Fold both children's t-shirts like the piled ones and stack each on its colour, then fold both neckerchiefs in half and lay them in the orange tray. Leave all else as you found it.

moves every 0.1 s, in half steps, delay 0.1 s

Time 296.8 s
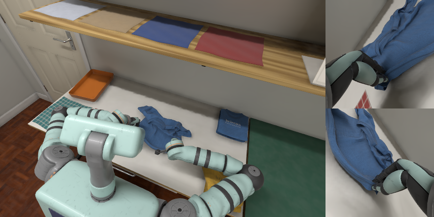C548 R523699357500600500521500598000t512531605i518542605m504542605e586650303 L471700389500600500441500420000t512470605i518458605m503459606e383664381

R506460520506496498500m500486492 L499458513503496498500
R510452522509500499500 L502450513507498496500
R511446524509500499500 L503448512508500495500
R511448524509500499500 L503448515508500495500
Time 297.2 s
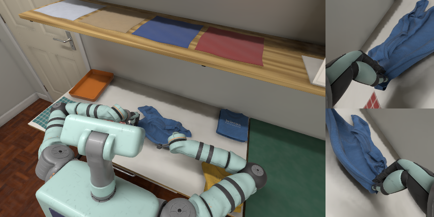C548 R524691362501600503518497598000t512531605i518541605m504542605e586646302 L471691392502600502444503417000t512470605i518458605m503459606e383658382

R511448524509500499500 L503448515508500495500
R511448524509500499500 L503448515507500496500
R510448527511500498500 L503448515507500496500
R510448527511500498500 L505448516508500495500i496527484
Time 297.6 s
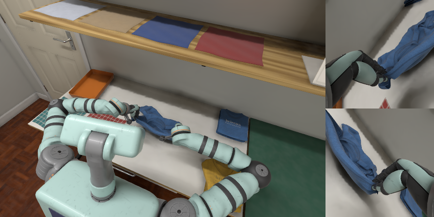C548 R527680368501600510518490598000t512531605i518541605m504542605e587640302 L472680396506600508444510418000t512469605i518458605m504460605e383653382

R511450528512500497500 L507450522513500491500
R514450532517500496500 L510450527515500490500
R516450535519500497500 L511450528517500489500t507459474i496527483
R517452537521500496500 L511452528517500489500
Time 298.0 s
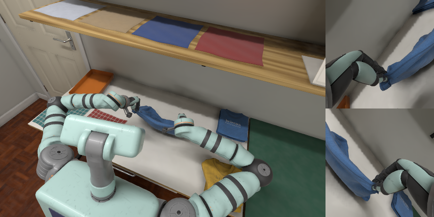C548 R530669375503598519518480596000t512531605i518541605m504542606e586637302 L473669402511598517445520419000t512468605i518459605m504461605e383649383

R516452535521500496500 L510452529517500489500
R516452535519500497500 L511450528517500489500
R516452535519502497500 L511452528517500489500
R516452535521502496500 L512452530517500489500
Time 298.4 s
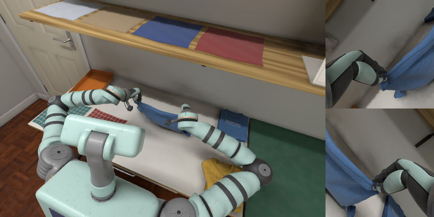C548 R534658384506594534517466592000t511532604i518541605m504542605e586637302 L476658409519594529447534422000t512468605i518459605m504461605e384648383

R517454541523500495500 L515456538518500488500
R521456546526500495500 L518458546521500484500m501513492
R523460550526500495500 L520458549522500483500
R521460551526500495500 L521458551522500486500
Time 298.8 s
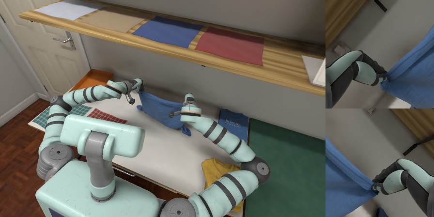C548 R538648395509587549516450585000t511532604i518541605m504542606e585638304 L480648419528587541451550428000t512468605i518458605m504461605e387650384

R522458548527500494500 L520458549522500486500
R521460546526500495500 L519460547522500486500
R518468538521500496500 L516468540520500487500
R514474532518500498500m501485491e491508515 L514474532517500489500
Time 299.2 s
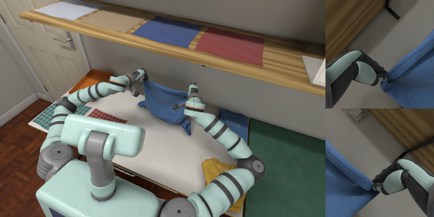C548 R543639407512576564514435574000t511532604i518541605m504542606e583641307 L485640431537576554457565437000t512468605i518458605m504461605e391652385

R512476530518500498500e493506512 L512476530513500491500
R512476530517500496500 L512476530513500491500
R512478530515500497500 L512476530512500490500
R512480526515500497500 L510478527512500492500
